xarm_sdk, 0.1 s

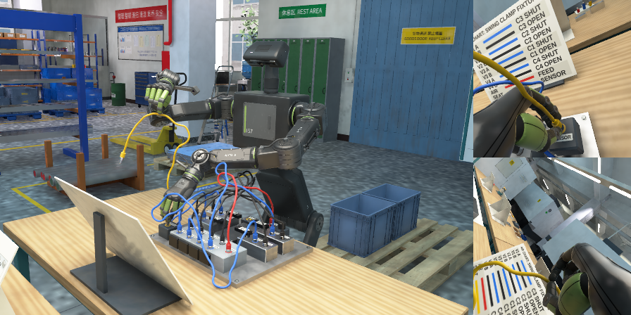R 636 -16 428, 57 23 -79, 56 60 57, 0, tips 18 36 107, 19 51 108, 7 45 63, -10 43 56, -22 42 51. L 609 4 86, 14 -15 -98, -98 -18 -12, 6, tips 16 -37 124, 25 -59 126, 6 -55 125, -10 -42 57, -22 -41 51. Base. Camera 1553 1011 612, -77 -60 -23, -62 79 3
right.set_servo_cartesian([636.4, -15.9, 428.1, 144.2, 12.2, 128.1])
right.set_gripper_position(0)
right.move_thumb(17.6, 36.0, 106.9)
right.move_index(19.4, 50.9, 108.4)
right.move_middle(6.8, 44.9, 62.5)
right.move_ring(-10.0, 43.2, 55.9)
right.move_little(-21.6, 41.5, 50.9)
left.set_servo_cartesian([609.3, 3.7, 85.6, -173.2, -9.8, -81.0])
left.set_gripper_position(49)
left.move_thumb(15.5, -36.6, 123.6)
left.move_index(24.9, -59.2, 125.7)
left.move_middle(6.1, -55.0, 124.6)
left.move_ring(-9.8, -42.5, 57.1)
left.move_little(-22.1, -41.5, 51.5)
base.move(0.0, 0.0, 0.0)

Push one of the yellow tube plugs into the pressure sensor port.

right.set_servo_cartesian([636.4, -16.1, 428.3, 144.2, 12.3, 128.2])
right.set_gripper_position(1)
right.move_thumb(18.4, 43.0, 103.4)
right.move_index(20.4, 44.1, 104.2)
right.move_middle(6.8, 44.6, 63.2)
right.move_ring(-10.1, 43.5, 55.7)
right.move_little(-21.2, 41.3, 51.4)
left.set_servo_cartesian([609.5, 3.2, 86.2, -173.2, -10.1, -81.0])
left.set_gripper_position(156)
left.move_thumb(15.5, -29.9, 124.6)
left.move_index(24.9, -63.8, 125.9)
left.move_middle(6.1, -64.1, 125.6)
left.move_ring(-9.8, -41.2, 62.3)
left.move_little(-21.1, -40.2, 55.9)
base.move(-0.1, 0.1, 0.0)
